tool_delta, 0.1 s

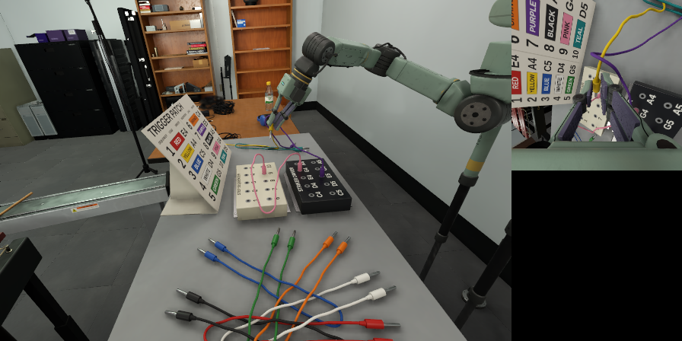R 46 252 771, -52 85 6, 83 49 27, 13. Base. Camera 447, -3 49 87, 100 6 0

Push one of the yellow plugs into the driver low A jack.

R496507487506506482487 B500500500
